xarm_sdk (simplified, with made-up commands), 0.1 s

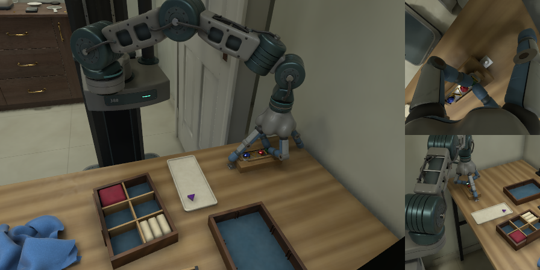R 546 371 21, 0 0 -100, 100 -7 0, 6, tips 0 -12 127, 116 0 144, 0 12 128, -119 0 142. Camera 1005 -77 512, -73 36 -59, 40 92 6
arm.set_servo_cartesian([545.9, 370.7, 20.9, -179.9, -0.3, 85.9])
arm.set_gripper_position(30)
arm.move_thumb(0.0, -12.2, 127.4)
arm.move_index(116.1, 0.0, 144.5)
arm.move_middle(0.0, 12.5, 128.0)
arm.move_ring(-119.3, 0.0, 142.4)

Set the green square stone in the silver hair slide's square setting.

arm.set_servo_cartesian([545.6, 370.7, 19.2, -179.9, -0.3, 85.9])
arm.set_gripper_position(14)
arm.move_thumb(0.0, -10.3, 125.9)
arm.move_index(115.9, 0.0, 144.7)
arm.move_middle(0.0, 9.8, 125.9)
arm.move_ring(-118.7, 0.0, 142.1)
